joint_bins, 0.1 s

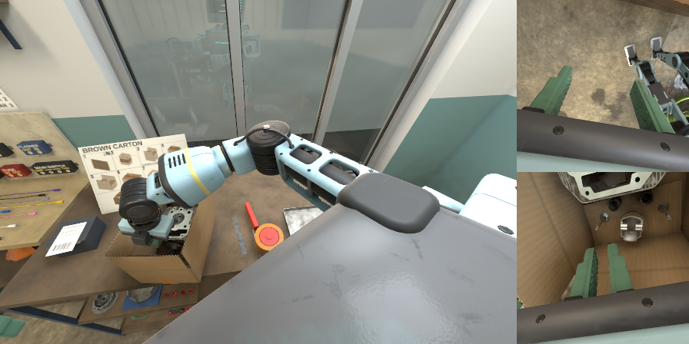R joints 96 6 -103 83 81 -63 -63, 469 66 168, 15 20 -97, -58 -78 -25, 14. L joints 95 64 -81 121 91 -94 28, 377 295 282, -1 -2 -100, -49 -87 2, 70. Torso joints 510. Base. Head -35 42. Camera 92 -48 662, 61 -43 -66, -57 -82 0

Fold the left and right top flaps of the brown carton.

136 132 132 135 135 122 127 32 128 128 128 128 128 128 128 161 128 128 128 128 128 128
